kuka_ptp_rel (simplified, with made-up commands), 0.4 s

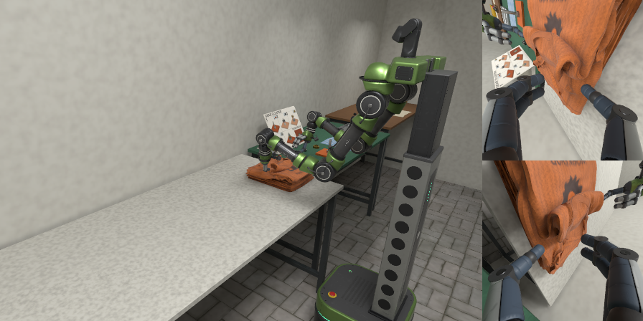R joints 6 21 92 13 -109 -83, 610 -142 950, 15 78 -60, 6 60 80, 56, tips 0 -37 146, 12 36 147, -12 36 147. L joints 9 19 95 13 -110 -81, 603 170 952, 21 -77 -60, -10 60 -80, 56, tips 0 37 145, 12 -36 147, -12 -36 147. Torso joints 638. Base. Camera -377 1723 1670, 57 -74 -36, -79 -62 3

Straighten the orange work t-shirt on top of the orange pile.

R: PTP_REL {A1 0.09, A2 8.09, A3 -9.06, A4 -2.65, A5 -1.08, A6 0.92}
R: GRIP(67.3)
R: SET_thumb({thumb_x 0.0, thumb_y -4.8, thumb_z 0.0})
R: SET_index({index_x 0.0, index_y 4.8, index_z 0.0})
R: SET_middle({middle_x 0.0, middle_y 5.1, middle_z 0.0})
L: PTP_REL {A1 0.26, A2 7.19, A3 -7.32, A4 -3.02, A5 -1.31, A6 1.28}
L: GRIP(66.8)
L: SET_thumb({thumb_x 0.0, thumb_y 4.1, thumb_z 0.0})
L: SET_index({index_x 0.0, index_y -4.8, index_z 0.0})
L: SET_middle({middle_x 0.0, middle_y -4.2, middle_z 0.0})
